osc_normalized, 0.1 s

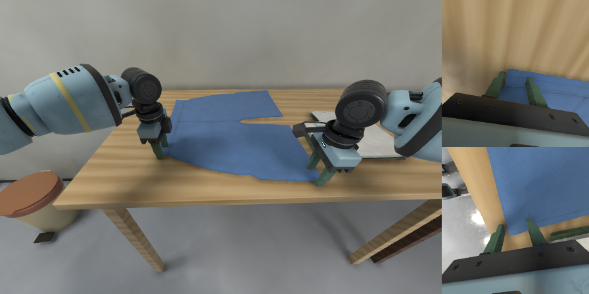R 547 -256 808, 6 0 -100, 100 0 6, 46. L 650 187 804, 5 0 -100, 100 1 5, 45. Base. Head 0 40. Camera 248 0 1152, 77 0 -64, 0 -100 0

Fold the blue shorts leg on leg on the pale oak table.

[0.000, 0.000, -0.003, 0.000, 0.000, 0.000, 0.16, 0.000, 0.000, 0.000, 0.000, 0.000, 0.000, 0.18, 0.000, 0.000, 0.000, 0.000, 0.000]
